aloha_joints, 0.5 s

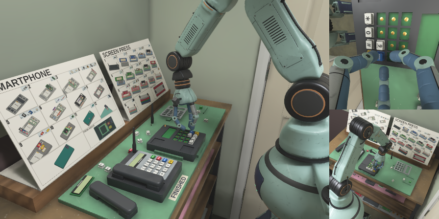R joints 18 24 116 11 50 8, 340 -87 70, -24 19 -95, 79 -54 -31, 23, tips 0 -19 147, 17 10 146, -18 10 146. Torso joints 282. Base. Camera 159 755 526, 29 -86 -41, -95 -32 2
[0.310, 0.422, 2.022, 0.186, 0.880, 0.148, 0.16, 0.000, -0.019, 0.147, 0.017, 0.010, 0.146, -0.018, 0.010, 0.146, 0.282, 0.000, 0.000, 0.000]

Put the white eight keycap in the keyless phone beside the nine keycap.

[0.071, 0.495, 1.807, 0.078, 0.789, 0.359, 0.16, 0.000, -0.020, 0.147, 0.017, 0.010, 0.146, -0.018, 0.010, 0.146, 0.282, 0.000, 0.000, 0.000]
